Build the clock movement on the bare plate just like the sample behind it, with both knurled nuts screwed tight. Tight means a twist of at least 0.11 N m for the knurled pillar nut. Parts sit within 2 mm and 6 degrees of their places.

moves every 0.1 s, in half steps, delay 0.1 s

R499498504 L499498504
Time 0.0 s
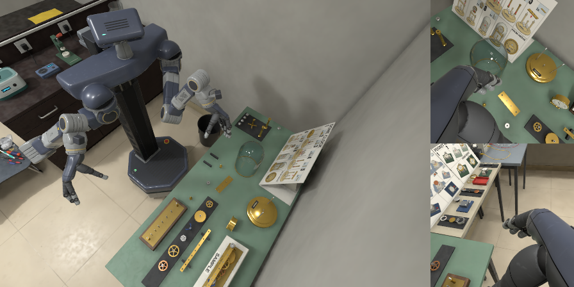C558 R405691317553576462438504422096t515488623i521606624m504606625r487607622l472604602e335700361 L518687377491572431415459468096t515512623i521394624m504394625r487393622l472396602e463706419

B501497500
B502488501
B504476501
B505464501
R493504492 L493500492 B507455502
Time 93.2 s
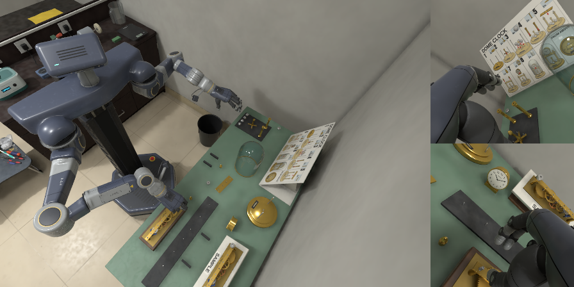C558 R479748324504600499591496458036t515522624i524572625m507573625r490540566l478539560e388688290 L535712437540591496415539535096t515512623i521394624m504394625r487393622l472396602e459703516

R569498575501474502500e581504534
R569500575498474501500e579504539
R569500575500474500500e573504543
R569500575501474502500e571506548
R566508572501472502500e568512553
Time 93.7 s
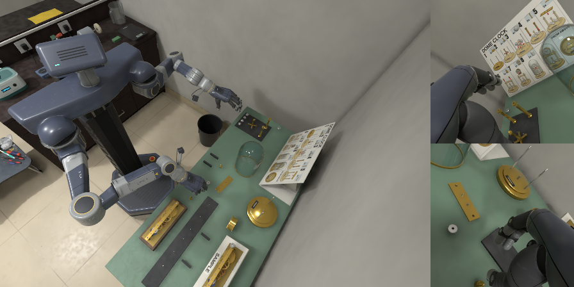C558 R498748345502600499598498481036t515521624i524572625m507573625r490540566l478539560e411688300 L535712437540591496415539535096t515512623i521394624m504394625r487393622l472396602e459703516

R553528559500478500500e551522545
R538546543499488498500
R520554523
R506548507
R499528498502500499500
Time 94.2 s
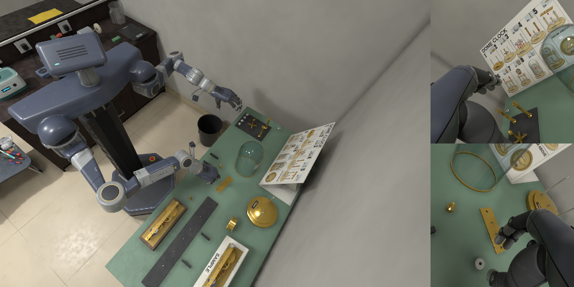C558 R512757359500600499600500497036t515521624i524572625m507573625r490540566l478539560e424694311 L535712437540591496415539535096t515512623i521394624m504394625r487393622l472396602e459703516

hold
hold
hold
R496512501
R496528499
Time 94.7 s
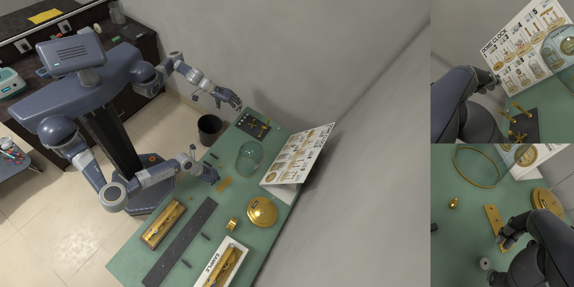C558 R512761359500600500600500497036t515521624i524572625m507573625r490540566l478539560e424697311 L535712437540591496415539535096t515512623i521394624m504394625r487393622l472396602e459703516

R496536499e501514504
R496536499
R496530499
R496524501
R498516501
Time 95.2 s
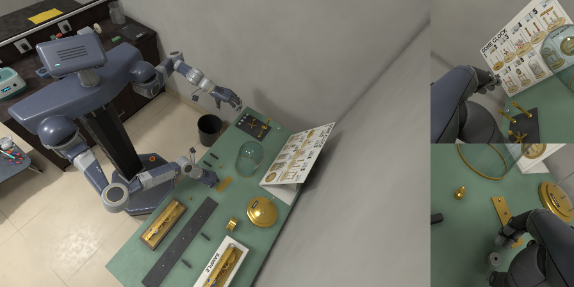C558 R512770359500600500600500497036t515521624i524572625m507573625r490540566l478539560e424701312 L535712437540591496415539535096t515512623i521394624m504394625r487393622l472396602e459703516

R498510499
R498504499
hold
hold
Rt500505500i500496500m500496500
Rt500506500m500495500
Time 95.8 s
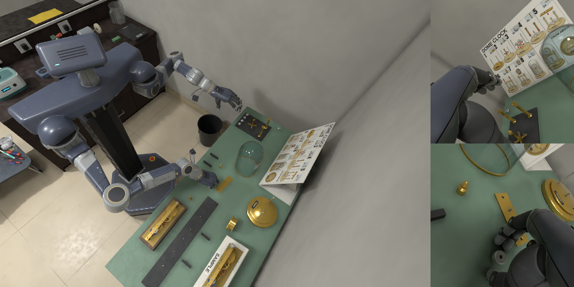C558 R512772359500600500600500497036t515521624i524572625m507573625r490540566l478539560e424702313 L535712437540591496415539535096t515512623i521394624m504394625r487393622l472396602e459703516

Ri500495500
Rt500505500i500495500m500495500
Rt500504500i500495500m500495500
Rt500504500i500495500m500495500
Rt500504500i500495500m500495500
